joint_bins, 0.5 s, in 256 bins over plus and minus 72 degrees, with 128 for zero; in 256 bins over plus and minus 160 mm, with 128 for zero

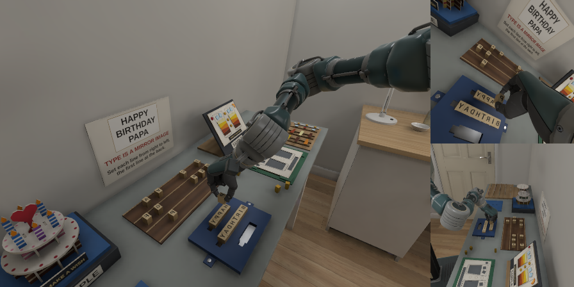R joints 63 54 -93 127 29 -84 100, 439 -145 884, -7 3 -100, 94 -33 -8, 8, tips 15 31 124, 15 64 125, 6 45 63, -10 41 57, -22 41 51. Torso joints 750. Base. Camera 344 265 1284, 24 -84 -49, -96 -28 1

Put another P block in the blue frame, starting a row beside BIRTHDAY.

118 128 121 143 118 120 139 0 128 128 128 128 128 128 128 128 128 127 129 127 128 128 128 128 128 128 128
